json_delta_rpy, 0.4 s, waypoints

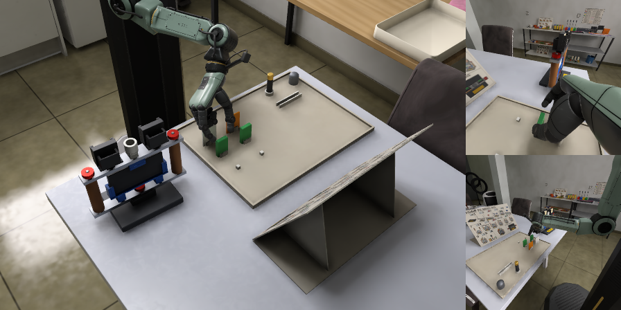R 454 273 856, 39 33 -86, 61 -79 -3, 27, tips 19 24 148, 20 88 150, 8 53 90, -14 48 80. Base. Camera 1455 265 1778, -70 3 -71, 4 100 1

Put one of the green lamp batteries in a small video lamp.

{"arm": {"position": {"x": 2.4, "y": -1.2, "z": -24.4}, "rotation": {"roll": 0.0, "pitch": 0.6, "yaw": 0.1}, "grip": 0.23, "thumb": {"thumb_x": 0.1, "thumb_y": 0.4, "thumb_z": 0.0}, "index": {"index_x": -0.3, "index_y": -0.7, "index_z": -0.1}, "middle": {"middle_x": -0.1, "middle_y": -0.1, "middle_z": 0.0}, "ring": {"ring_x": 0.0, "ring_y": 0.0, "ring_z": -0.7}}, "base": {"forward": 0.2, "left": 0.0, "turn_left": 0.0}}
